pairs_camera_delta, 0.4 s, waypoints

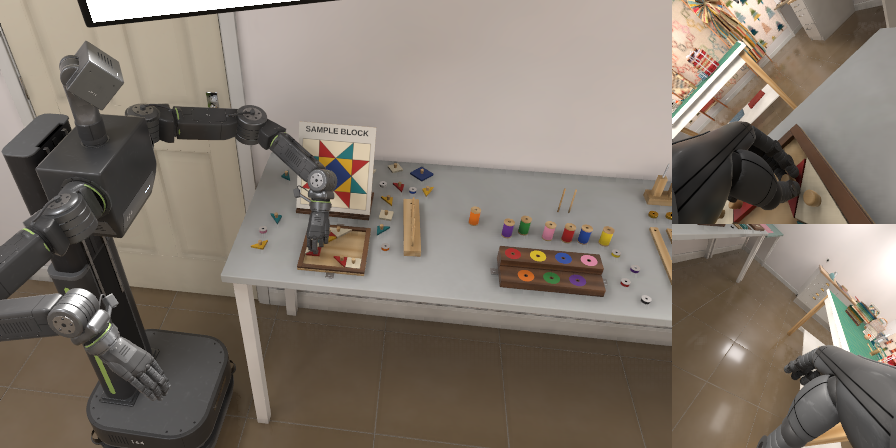R -380 309 1154, 1 76 65, 93 22 -27, 81, tips 13 -10 103, 18 89 104, 3 90 105, -11 90 102, -24 88 86. L -64 70 1723, 1 76 65, 15 -64 75, 3, tips 12 -30 105, 20 -44 104, 5 -49 106, -9 -35 49, -18 -34 45. Base. Camera 1200, -1 -76 -65

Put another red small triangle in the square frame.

R: position x=+0 y=+0 z=+0 rotation rx=-0.1 ry=+0.0 rz=+0.0 thumb thumb_x=+0 thumb_y=+0 thumb_z=+0 | L: position x=-1 y=+0 z=+2 grip=+5 thumb thumb_x=+0 thumb_y=+2 thumb_z=+0 index index_x=+0 index_y=-3 index_z=+0 middle middle_x=+0 middle_y=-3 middle_z=+0 ring ring_x=+0 ring_y=+0 ring_z=+1 little little_x=+0 little_y=+0 little_z=+1 | base forward=+0 left=+0 turn_left=+0.0
